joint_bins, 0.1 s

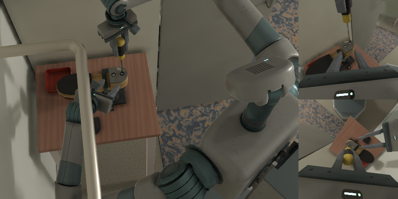R joints 100 13 -86 90 100 -97 -96, 595 12 347, 0 -1 -100, 10 99 -1, 31. L joints 34 41 -32 124 -109 68 -11, 571 95 218, 33 -73 -60, -91 -42 0, 50. Torso joints 711. Base. Camera -95 530 1586, 34 -33 -88, -68 -73 1

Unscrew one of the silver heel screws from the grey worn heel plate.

131 128 124 127 131 131 169 0 128 128 128 128 128 128 128 100 127 128 128 128
